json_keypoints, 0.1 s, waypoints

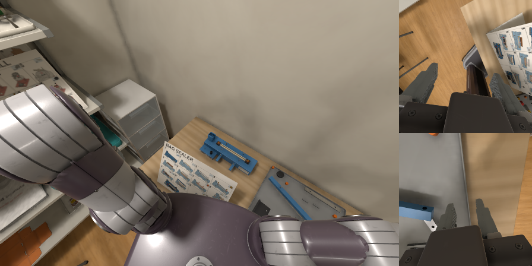R 158 -650 63, 1 1 -100, -38 -92 -1, 37. L 171 405 393, 0 1 -100, 48 -88 -1, 94. Base. Camera 13 4 905, 59 14 -80, 22 -97 -1
{"right": {"points": [157.8, -651.3, 183.2, 169.3, -624.2, 63.4, 147.6, -676.6, 62.9]}, "left": {"points": [170.8, 404.0, 513.0, 198.4, 355.4, 392.5, 143.9, 455.5, 393.5]}, "base": [0.0, 0.0, 0.000]}

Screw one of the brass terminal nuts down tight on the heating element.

{"right": {"points": [157.7, -646.7, 186.4, 169.2, -620.1, 66.6, 147.5, -672.5, 66.3]}, "left": {"points": [170.4, 410.1, 510.8, 198.2, 361.1, 390.5, 143.7, 461.2, 391.1]}, "base": [3.5, 45.8, 0.002]}
